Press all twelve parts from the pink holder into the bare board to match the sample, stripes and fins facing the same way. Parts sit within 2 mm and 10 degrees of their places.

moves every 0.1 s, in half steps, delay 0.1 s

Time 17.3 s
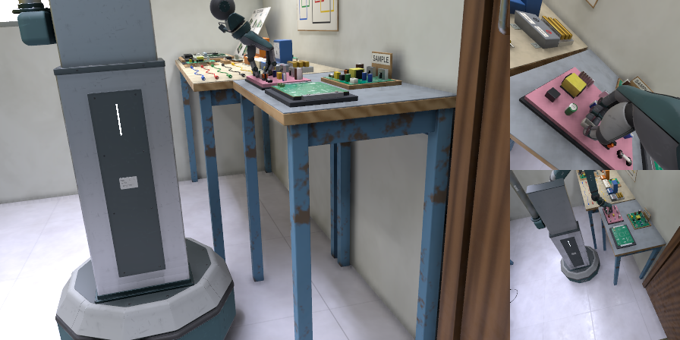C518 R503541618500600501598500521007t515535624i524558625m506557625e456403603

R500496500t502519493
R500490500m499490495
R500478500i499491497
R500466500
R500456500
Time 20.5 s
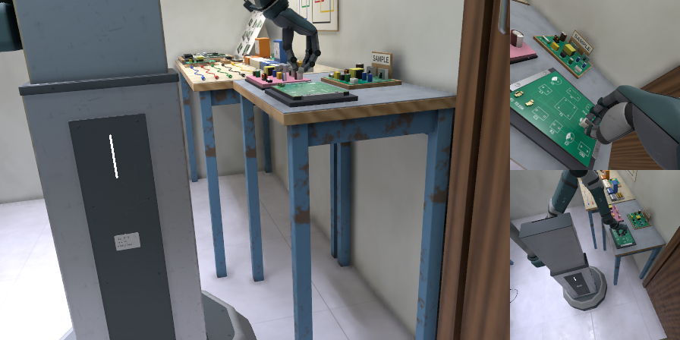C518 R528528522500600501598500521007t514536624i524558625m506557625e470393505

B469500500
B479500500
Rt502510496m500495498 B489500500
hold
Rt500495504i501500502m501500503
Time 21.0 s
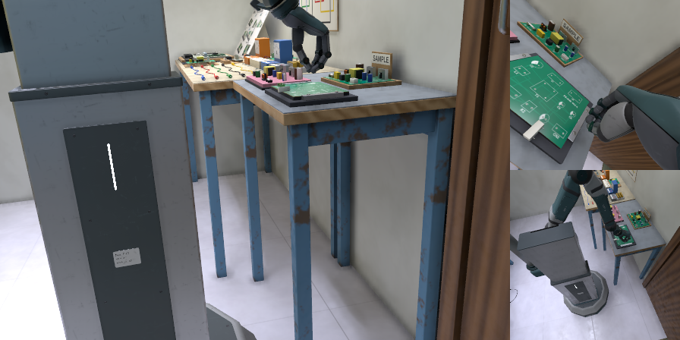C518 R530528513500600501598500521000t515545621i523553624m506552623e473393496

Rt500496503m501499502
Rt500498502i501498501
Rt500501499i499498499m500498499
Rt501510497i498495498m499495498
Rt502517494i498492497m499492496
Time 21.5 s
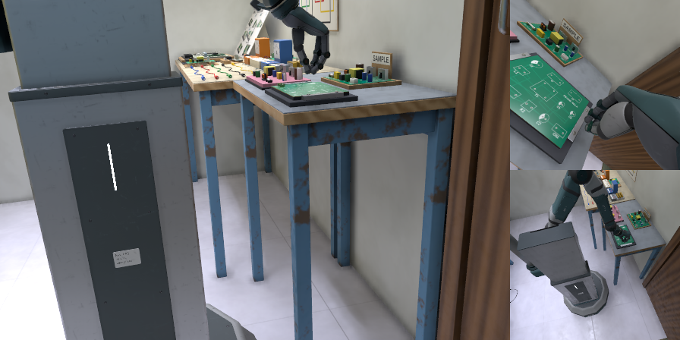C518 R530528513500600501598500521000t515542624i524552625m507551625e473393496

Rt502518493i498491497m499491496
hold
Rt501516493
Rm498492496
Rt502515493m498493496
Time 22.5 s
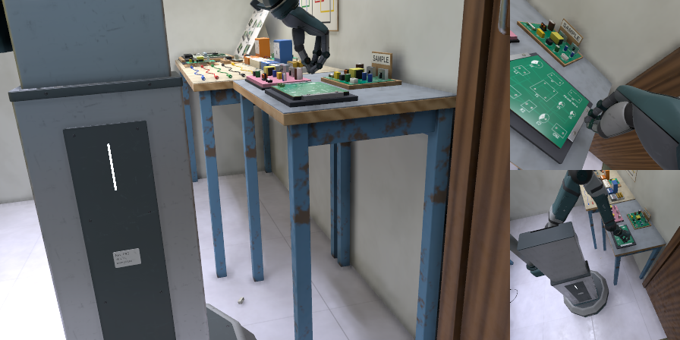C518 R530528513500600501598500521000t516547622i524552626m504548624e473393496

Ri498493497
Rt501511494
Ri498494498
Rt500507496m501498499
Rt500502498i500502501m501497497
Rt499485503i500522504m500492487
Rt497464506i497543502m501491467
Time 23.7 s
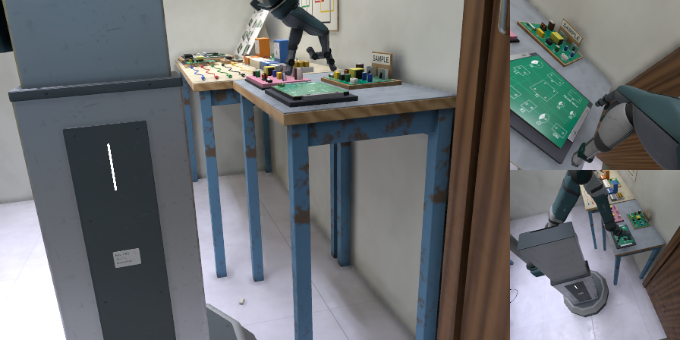C518 R530528513500600501598500521069t514489623i517604625m505544576e473393496

R500500502t500502500i497496501
R488500516500496500500t501517501i499488501
R472500535500490500500t500517502
R455500560500482500500t500514501i500491500
R442500580500474500500t500513500i499491499
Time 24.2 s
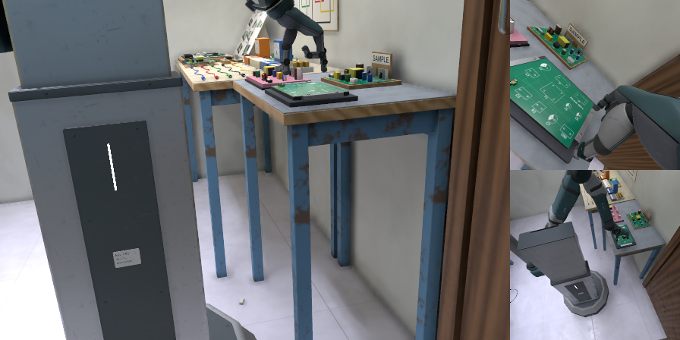C518 R525528520500600501596500528049t515504625i516591626m506544575e471392499

R436500589500472500500t500512500i499490500
R434502592500470500500t500511500i499490500
R431502594500470500500t500504500i500495500
R431502594500470500500t500502500i500496500
R431500596500468500500t500498500i500499500
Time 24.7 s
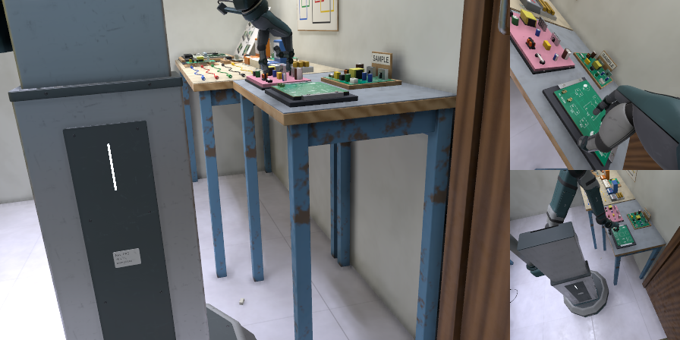C518 R507528544500600500584500554031t515516625i515580626m506544575e464391510

R431500596500468500500t501503499i501494499m501500498
R428500597502470500500t500501500i500498500m500500499
R429502595502470502500t501507499i501492499m500500498
R429502595500470500500t500501500i500498500m500500501
R429502595500470500500i500501500
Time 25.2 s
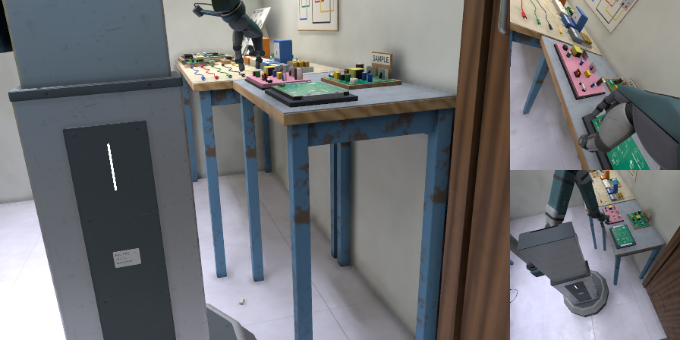C518 R492529565500600500568500573024t516520624i516573625m506544573e456392521

R429500595500470500500t499498500i499503500
R429500595500472500500
R427500595502474500500t500499500
R429500593502474500500
R438500579500478500500
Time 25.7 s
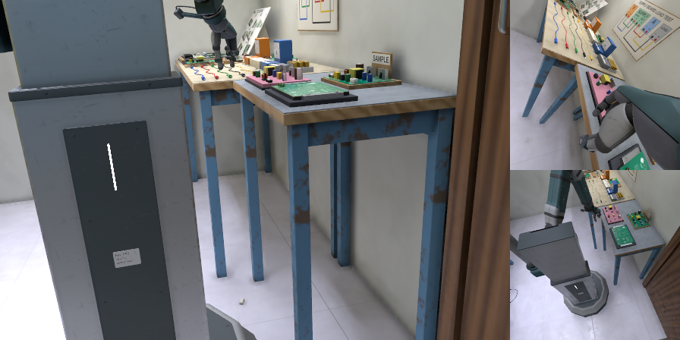C518 R475529588500600500547500588027t515518624i515576625m506544575e448395532

R450500563500484500500
R469500539502492500500
R486500518
hold
R498500500500500500500
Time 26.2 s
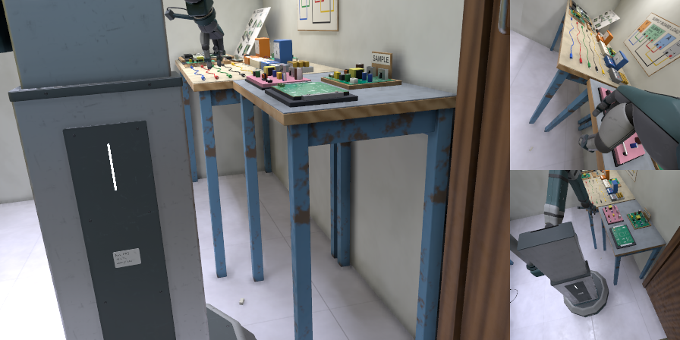C518 R468529597500600500541500591027t515518624i515576625m506544575e445396535

R498500500
R498502500
R498508500e500508500
R500516500e500516500
R500522500e500522498
R500526500e500528498
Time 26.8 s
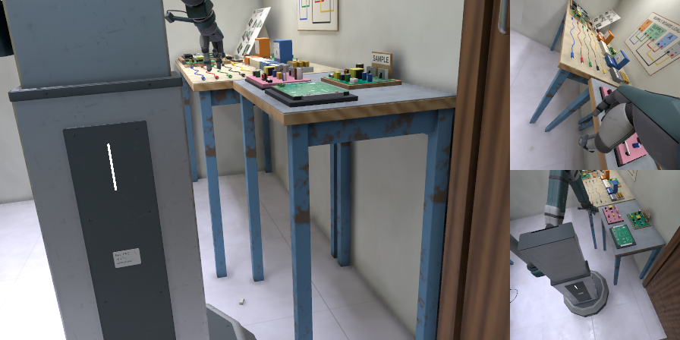C518 R468533597500600500541500591027t515518624i515576625m506544575e445399535

R500534500e500534500
R500542500e500540502
R500546500e502546502
R500552500e503550505
R500552500e503550505
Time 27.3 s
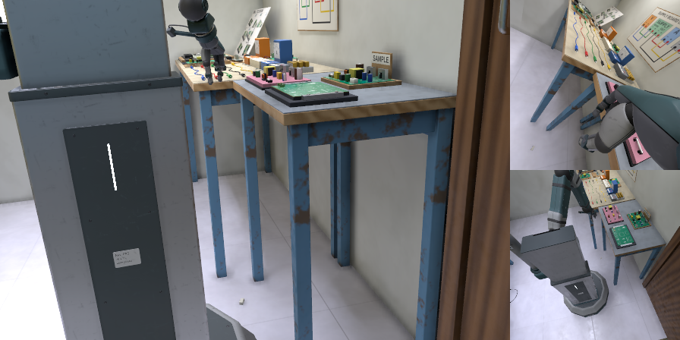C518 R468543597500600500541500591027t515518624i515576625m506544575e445410536

R500548500e502546502
R500542500e500542500
R500540500e500542500
R500542500e500542500
R500540500e498540498
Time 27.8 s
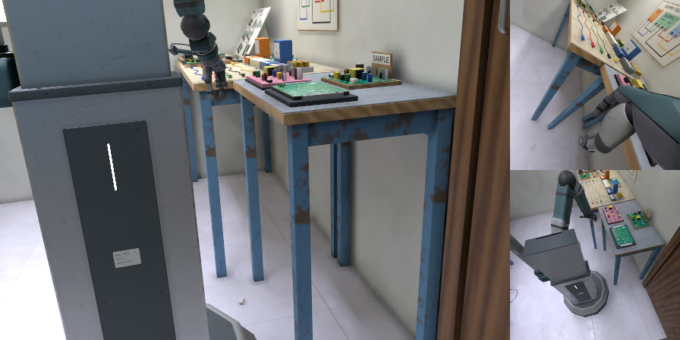C518 R468556597500600500541500591027t515518624i515576625m506544575e445422537

R500540500e498542498
R500542500e500544500
R500542500e500542500
R500540500e500542500
R500544500e500544502
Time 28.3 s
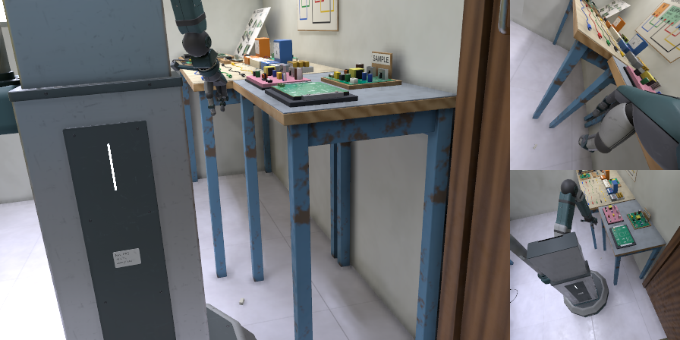C518 R468566597500600500541500591027t515518624i515576625m506544575e445433536

R500544500e500544500
R500546500e500546500
R500542500e498544498
R500544500e500546500
R500544500e500544500
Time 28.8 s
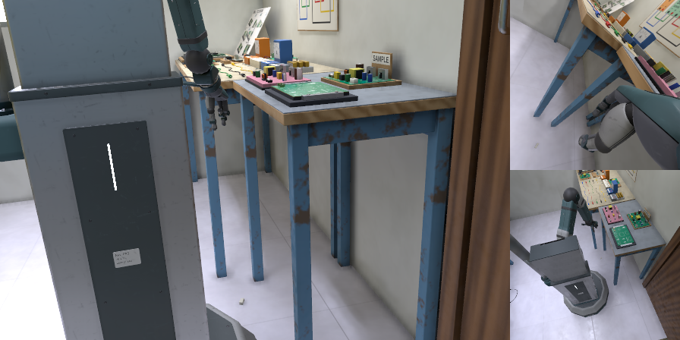C518 R468578597500600500541500591027t515518624i515576625m506544575e445444536

R500544500e500544500
R500544500e500544500
R500544500e500544500
R500542500e500542500
R500540500e498540500
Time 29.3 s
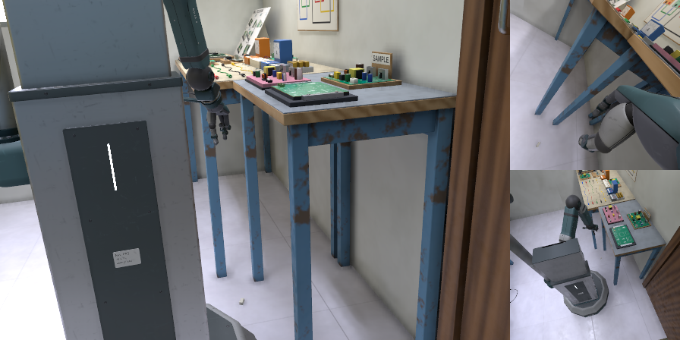C518 R468589597500600500541500591027t515518624i515576625m506544575e445456536

R500542500e500542500
R500542500e500542500
R500542500e500542500
R500540500e500542500
R500542500e500542500
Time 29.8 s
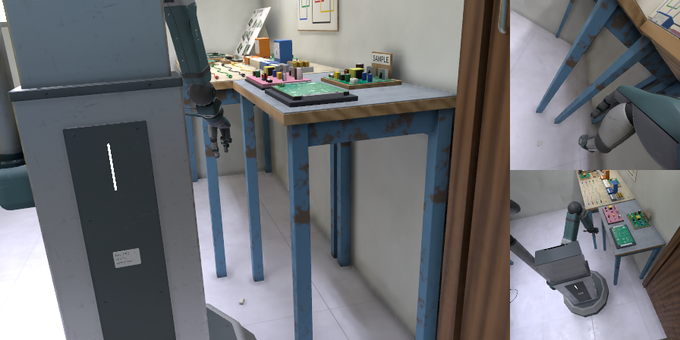C518 R468600597500600500541500591027t515518624i515576625m506544575e445467536

R500542500e500542500
R500544500e500544500
R500544500e500544500
R500542500e498542500
R500544500e500544500
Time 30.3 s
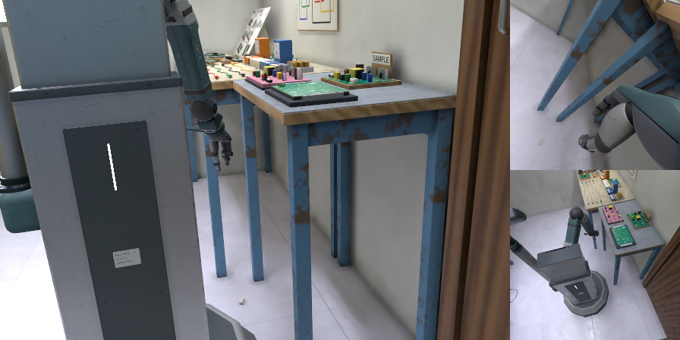C518 R468612597500600500541500591027t515518624i515576625m506544575e445478536

R500544500e500544500
R500544500e500544500
R500540500e498542500
R500542500e498542500
R500538500e498540498
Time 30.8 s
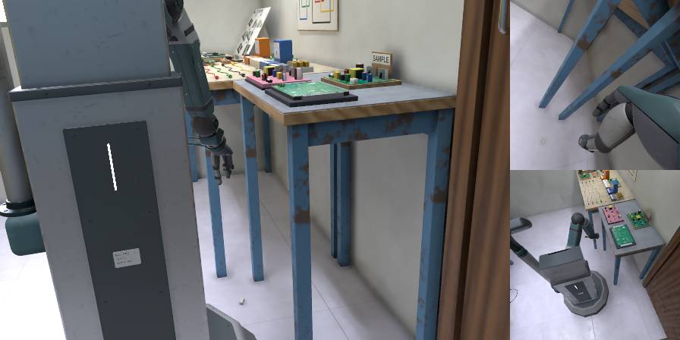C518 R468623597500600500541500591027t515518624i515576625m506544575e445489536

R500532500e497536493
R498526500e495530493
R498520500e498522498
R500512500e500512500
hold
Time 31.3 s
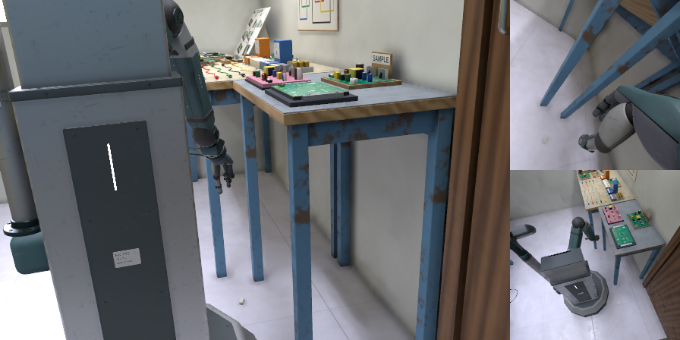C518 R468629597500600500541500591027t515518624i515576625m506544575e444496535

hold
hold
R500506500
R500518500e500518500
R500534500e500534500
R500548500e502546502
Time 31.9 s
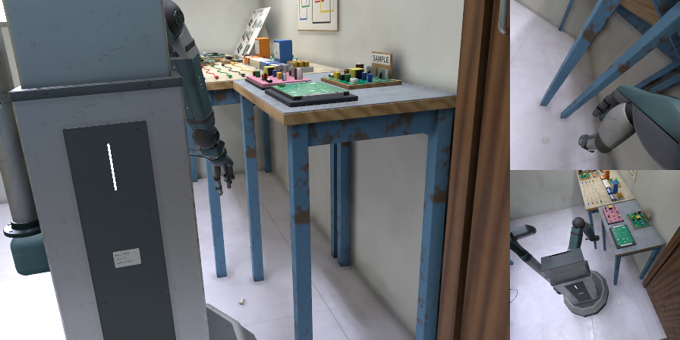C518 R468631597500600500541500591027t515518624i515576625m506544575e445500535

R500552500e503550507
R500550500e501548504
R500546500e500546502
R500544500e500544500
R500540500e498542498
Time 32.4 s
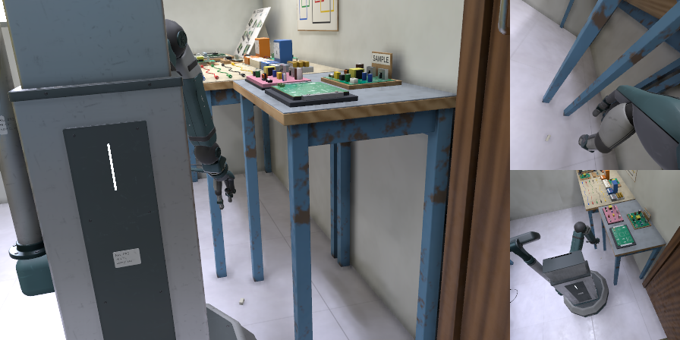C518 R468644597500600500541500591027t515518624i515576625m506544575e445512536

R500528500e496534491
R500512500
hold
hold
hold
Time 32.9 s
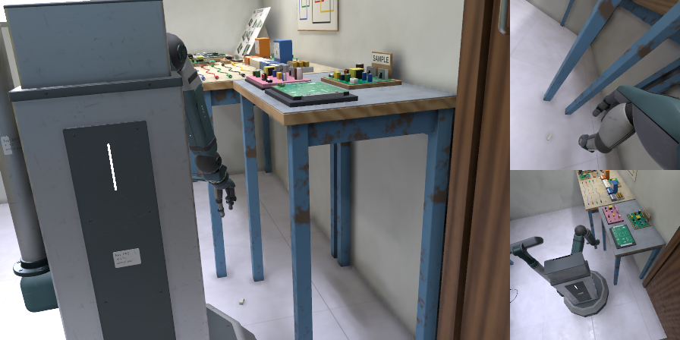C518 R468649597500600500541500591027t515518624i515576625m506544575e445516535

hold
R501526504
R504554511
R505584515
R506598520500500500500
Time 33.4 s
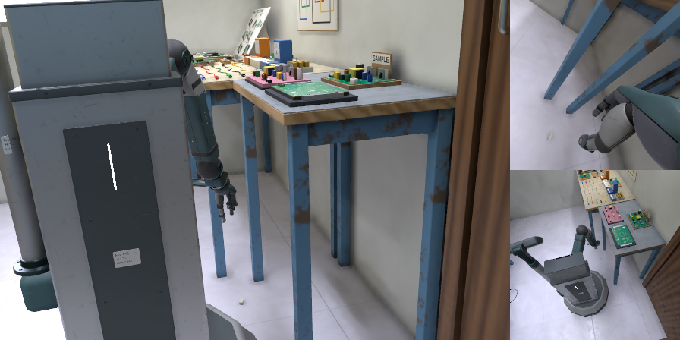C518 R468658599500600500541500591027t515518624i515576625m506544575e447524542

R508610522
R510610522
R508610520
R508610520
R508610520
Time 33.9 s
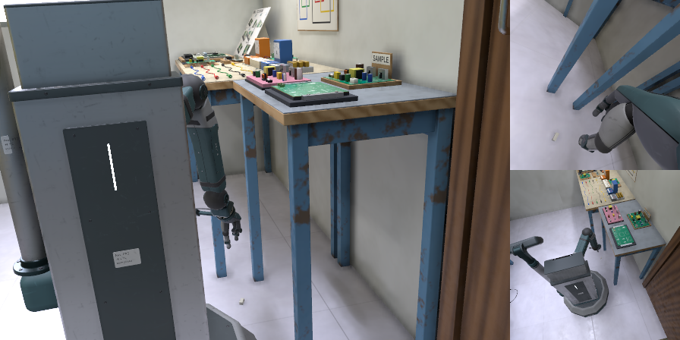C518 R470687604500600500540501591028t515518624i515576625m506544575e454549557

R508612522
R508610522
R508606520
R509588516
R505566513
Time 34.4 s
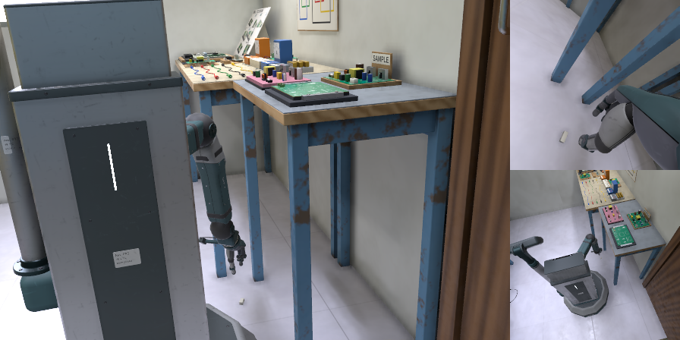C518 R472715610499600499540501591028t515518624i515576625m506544575e456576562

R502536509
hold
hold
hold
hold
R502514500498496498500
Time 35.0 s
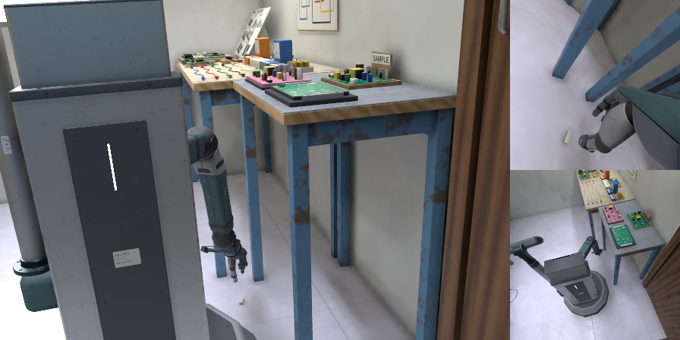C518 R473719611500600500540500592028t515518624i515576625m506544575e456581562

R502530500497492493500
R500548500498488491500
R500558502496484489500
R500564502496484489500
R500562502496484489500
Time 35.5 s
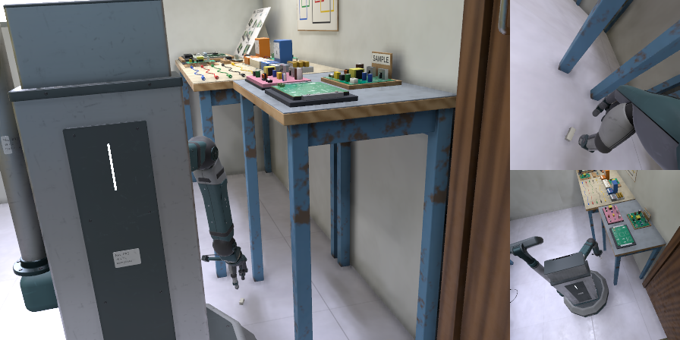C518 R473731611507600497530500595028t515518624i515576625m506544575e455594562

R500552502498486491500
R500540502499490494500
R500522500501494496500
R500508500500498498500
hold
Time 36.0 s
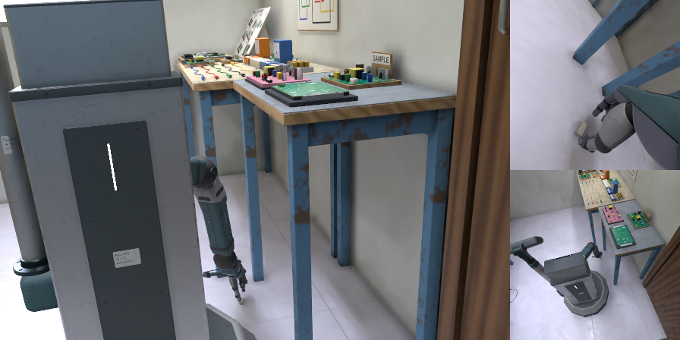C518 R473740611513599497522500597028t515518624i515576625m506544575e454603560

hold
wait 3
R504506501
R506514501500502500500
R504520499
R500520498
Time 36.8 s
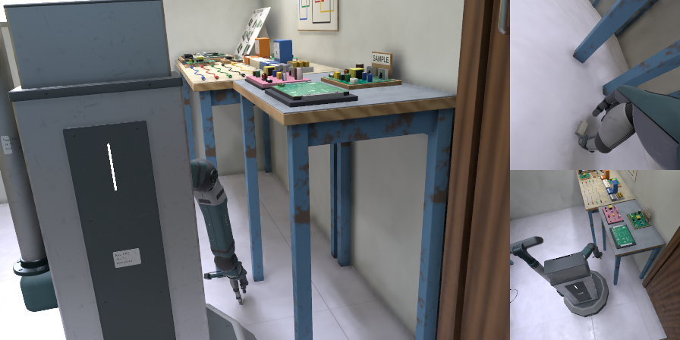C518 R474743611512599497523500597028t515518624i515576625m506544575e454606559

R500518500
R500518500
R500514500
R500510500
R498510500
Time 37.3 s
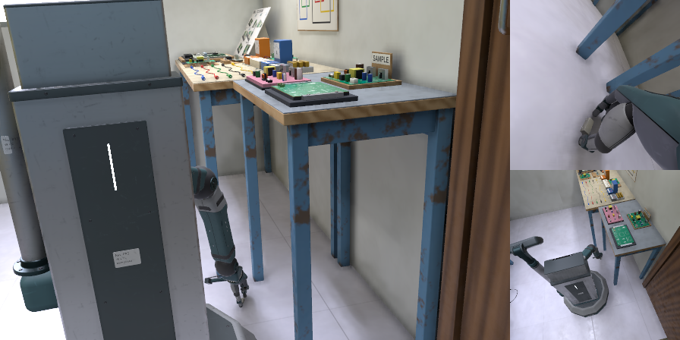C518 R474746612513599497523500597028t515517624i515575625m506544575e453610558

Ri500501501
R498512498
Ri501502501
Rt500502501
R499514496i501503501
Rt500503501i501504501
hold
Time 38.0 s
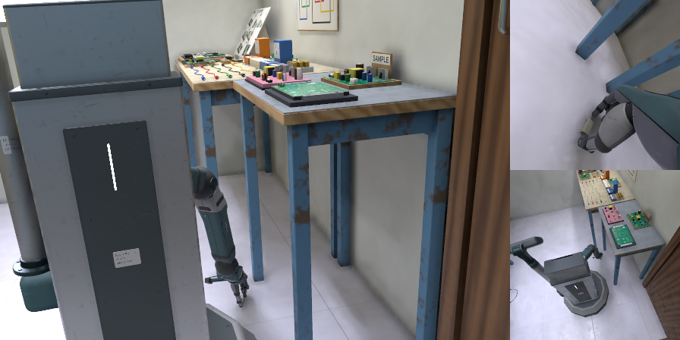C518 R475746612512599497523500597028t516516625i515574626m506544575e453610558

hold
Ri500505500
R497514495500500500500t499503499
Ri500506500
R496514497
hold
R498504498t500503500
R496496497i500506501
R496494497499494496500
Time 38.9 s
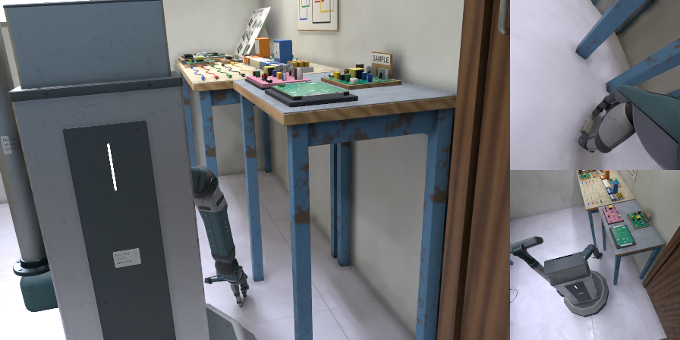C518 R474745611512599497523500597028t515519624i515580626m506544575e454609558

R496496497499492494500t500499500i500501500
R498500498499494496500t500498500i500496500
R498502500
hold
R500502500
hold
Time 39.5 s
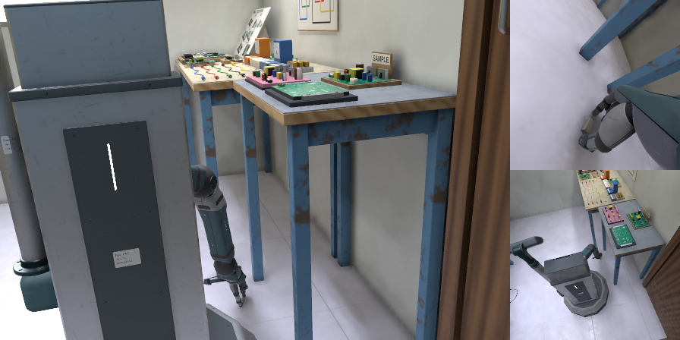C518 R474745611515599497519500598028t515518624i515577626m506544575e453609558

hold
hold
R498500500
R496500499
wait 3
Rt500505500i500494499
hold
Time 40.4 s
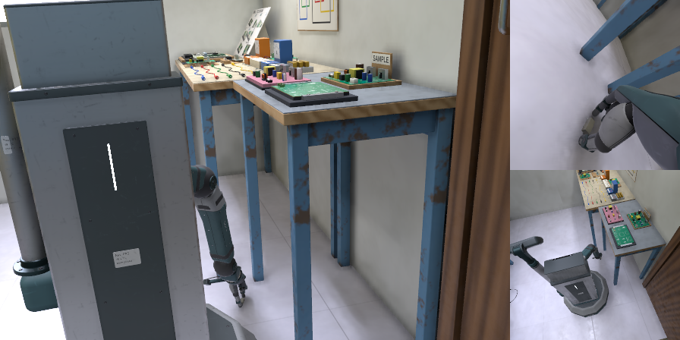C518 R473745611515599497519500598027t515518624i515576626m506544575e453609558

Ri500494500
Rt500504500i500496500
Rt500504500i500496500
Ri500495500
Rt500504500i500495500
